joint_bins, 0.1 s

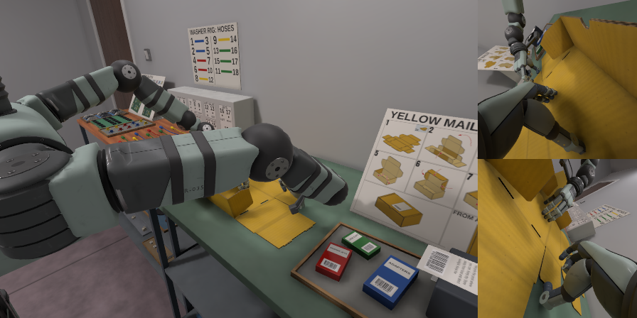R joints 95 19 13 51 -49 -26 -70, 633 -137 861, 28 26 -92, 18 93 32, 32, tips 13 8 92, 13 69 92, 5 37 63, -8 34 55. L joints 110 10 18 78 -21 -25 -74, 557 56 862, 6 -4 -100, -18 98 -5, 81, tips 12 15 101, 17 -89 104, 4 -89 105, -10 -90 102. Torso joints 726. Base. Camera 79 -575 1317, 58 70 -41, 75 -66 -6

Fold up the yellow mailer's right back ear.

128 129 129 129 127 129 128 54 128 128 128 128 128 128 128 128 128 128 128 128 128 128 128 128 128 128 128 243 128 128 128 128 128 128 128 128 128 128 128 128 128 128 128 128
